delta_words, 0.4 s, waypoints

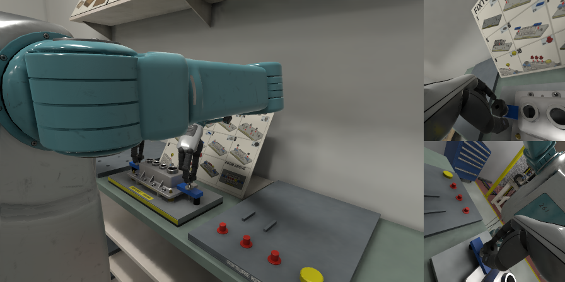R -49 259 613, 0 100 0, -32 0 -95, 18, tips 16 25 124, 16 70 125, 7 45 62. L -240 268 785, 0 100 0, 2 0 -100, 31, tips 15 -15 124, 15 -78 125, 6 -44 74. Base. Camera 355, 1 25 97, 100 -4 0

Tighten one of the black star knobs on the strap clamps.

R down 9 close 15t501512497i501487497m500500500 L tipaway 0t500500500i500500500m500500500 B500500500
